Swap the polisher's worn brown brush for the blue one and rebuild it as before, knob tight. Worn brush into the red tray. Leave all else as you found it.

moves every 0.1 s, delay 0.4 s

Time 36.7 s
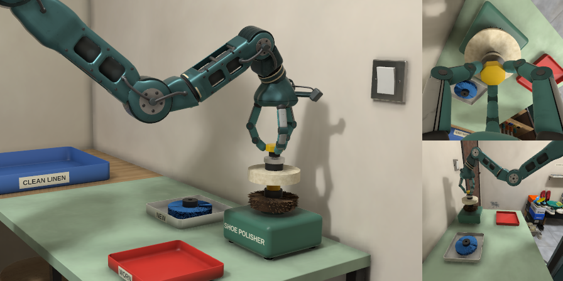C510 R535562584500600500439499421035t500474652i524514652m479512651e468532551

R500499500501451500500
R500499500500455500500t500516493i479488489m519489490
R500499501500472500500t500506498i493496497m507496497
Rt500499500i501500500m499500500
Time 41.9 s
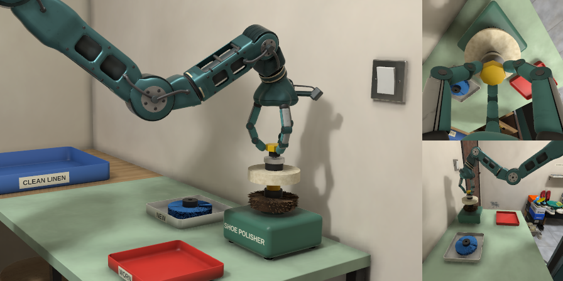C510 R535562584500600499454499411036t500473652i523513652m478512651e469530550

R500498501500455500500t500516493i479488489m519489490
R499498501500472500500t500506498i492496497m507496497
Rt500499500i501500500m499500500
Rt500499500
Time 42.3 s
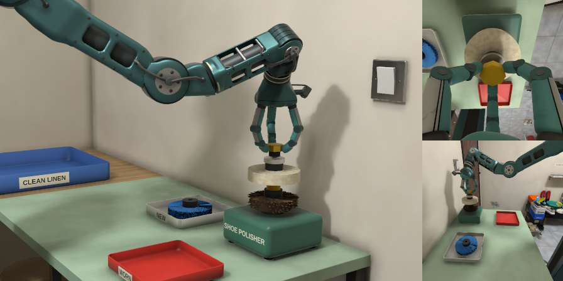C510 R535562584500600500524500403035t500474651i523513651m479512651e477519549

R499499501500503500500t500498500i501500500m499501500
R500500501500519500500t500498500i501500500m499501500
R501501500500536500500t500497500i502501500m498501500
R500501500500547500500i502501499m498501500
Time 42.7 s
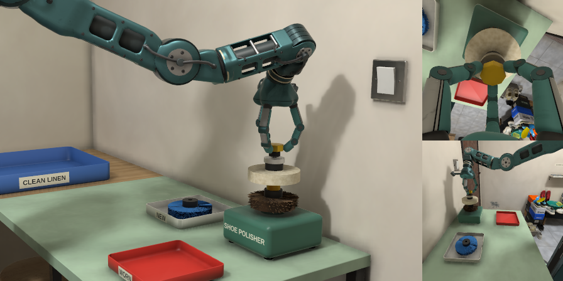C510 R535562584500600500548500412039t500472651i525514652m477513651e480513551

R500500500500550500500
R499500500500551500500t500499500i501501500m497502500
R499500500500551500500t500498501i501501501
R499500501499551500500t500498501m497502501
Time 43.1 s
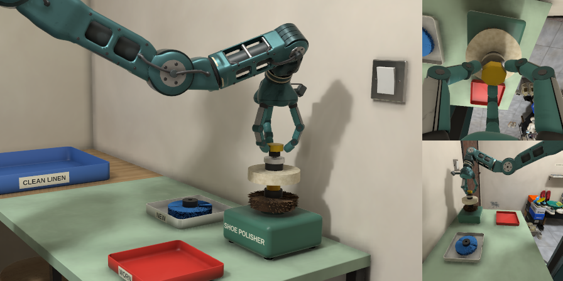C510 R535562584500600500507500400044t500470651i527516652m475514652e476522549

R500500501499547500500t500501501i499499501m501499501
R500500501500529499500t500504500i496498500m503498501
R500500500500511499500t500505500i495497500m504498500
Rt500505500i495497500m504497500
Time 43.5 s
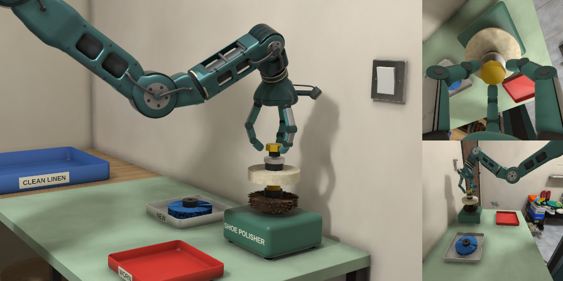C510 R535562584499600500438499421048t500468652i528516652m472516652e468532551

Rt500505499i494496498m506496498
Rt500514494i482489491m518490491
Rt500515493i481489490m518490491
R499500500500496500500t500513494i483490491m515491492
